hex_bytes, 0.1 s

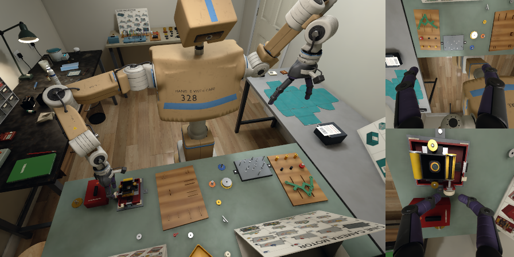R -369 792 384, 0 99 -12, 21 -12 -97, 34, tips 0 -26 145, 0 25 146. L 358 410 557, 0 100 0, -98 0 -20, 126, tips 0 75 146, 0 -74 147. Base. Camera 888, -1 71 70, 100 1 0

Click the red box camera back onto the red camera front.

8028007FB800800800BA2800800800800800800800800800800800800000800800800800800800800800800
